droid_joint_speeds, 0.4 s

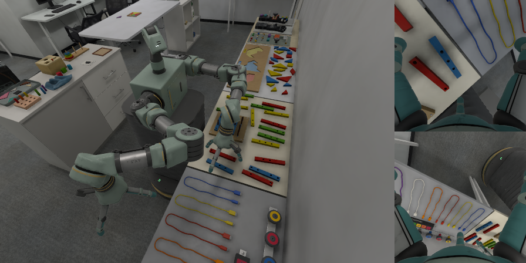R joints 105 24 66 111 26 126 -94, 165 -588 196, 0 0 -100, 0 100 0, 142, tips 0 -108 127, 96 55 129, -96 55 129. L joints 97 -11 -91 78 -102 80 -33, 420 -245 93, -5 -36 -93, -13 -92 36, 142, tips 0 101 134, 87 -50 134, -88 -51 134. Torso joints 249. Base. Camera 529 -706 838, -27 60 -75, 93 36 -5

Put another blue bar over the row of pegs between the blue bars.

[0.00, 0.00, 0.00, 0.00, 0.00, 0.00, 0.00, 0.00, 0.000, 0.000, 0.000, 0.000, 0.000, 0.000, 0.000, 0.000, 0.000, -0.02, -0.04, 0.00, -0.06, 0.02, 0.00, -0.08, 0.00, 0.000, 0.000, 0.000, 0.000, 0.000, 0.000, 0.000, 0.000, 0.000, 0.000, 0.000, 0.000, 0.000]
